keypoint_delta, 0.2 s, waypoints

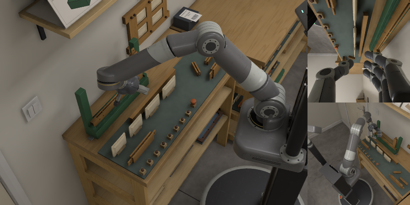R -131 1257 1216, 32 76 57, -84 -5 53, 29, tips 0 -27 176, 30 25 178, 0 25 178, -30 25 178. Base. Camera 1505, -4 75 66, 100 5 0

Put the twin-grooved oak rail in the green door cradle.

R516494489488524468481524474t500500500i500499500m500500500r500500500 B500500500
